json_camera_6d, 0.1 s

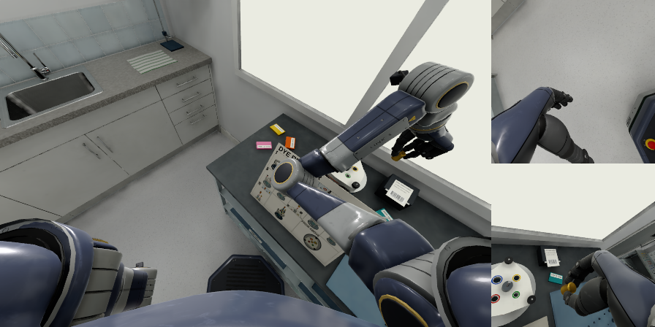R 436 -30 470, 1 57 82, 100 -3 1, 11, tips 15 33 124, 24 58 125, 6 60 125, -10 43 56, -22 42 51. L -467 603 770, 43 79 44, 71 1 -70, 96, tips 15 12 123, 21 -106 124, 4 -106 125, -13 -107 122, -28 -104 102. Base. Camera 1571, 0 -57 -82
{"right": {"position": [0.436, -0.030, 0.470], "rotation": [-0.029, -0.824, 0.566, 1.000, -0.030, 0.008], "gripper": 0.011, "thumb": [0.015, 0.033, 0.124], "index": [0.024, 0.058, 0.125], "middle": [0.006, 0.060, 0.125], "ring": [-0.010, 0.043, 0.056], "little": [-0.022, 0.042, 0.051]}, "left": {"position": [-0.467, 0.603, 0.770], "rotation": [0.560, -0.613, 0.558, 0.710, 0.009, -0.704], "gripper": 0.096, "thumb": [0.015, 0.012, 0.123], "index": [0.021, -0.106, 0.124], "middle": [0.004, -0.106, 0.125], "ring": [-0.013, -0.107, 0.122], "little": [-0.028, -0.104, 0.102]}, "base": [0.000, 0.000, 0.000]}

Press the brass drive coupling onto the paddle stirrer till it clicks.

{"right": {"position": [0.434, -0.079, 0.483], "rotation": [-0.105, -0.824, 0.557, 0.994, -0.095, 0.047], "gripper": 0.000, "thumb": [0.016, 0.047, 0.118], "index": [0.023, 0.051, 0.122], "middle": [0.005, 0.052, 0.122], "ring": [-0.010, 0.043, 0.056], "little": [-0.022, 0.042, 0.051]}, "left": {"position": [-0.467, 0.603, 0.770], "rotation": [0.560, -0.613, 0.557, 0.710, 0.009, -0.704], "gripper": 0.096, "thumb": [0.015, 0.012, 0.123], "index": [0.021, -0.106, 0.124], "middle": [0.004, -0.106, 0.125], "ring": [-0.013, -0.107, 0.122], "little": [-0.028, -0.104, 0.102]}, "base": [0.000, 0.000, 0.000]}
